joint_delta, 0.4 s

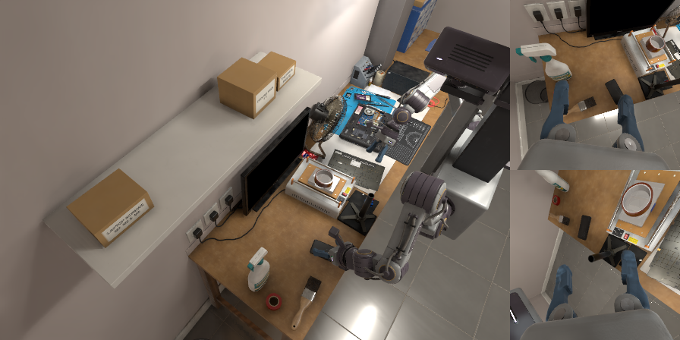R joints 135 41 59 137 30 -11 154, 294 -39 351, 11 59 -80, 64 -66 -39, 72. L joints 165 18 -87 129 -67 -28 99, 243 432 379, 65 -24 -72, -44 -89 -10, 72. Torso joints 551. Base. Camera 153 920 1366, 37 -48 -79, -80 -60 -1

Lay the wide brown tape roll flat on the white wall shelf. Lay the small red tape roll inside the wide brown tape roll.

R501502499500501499498500 L499499501503500501499500 B486616501
